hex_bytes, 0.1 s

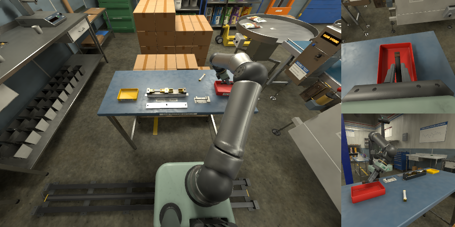R 422 548 672, 64 77 -3, -4 0 -100, 15. Base. Camera 633, 0 81 58, 100 0 0

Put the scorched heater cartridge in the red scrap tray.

84A7DE8587F67FA81AFFF800800800
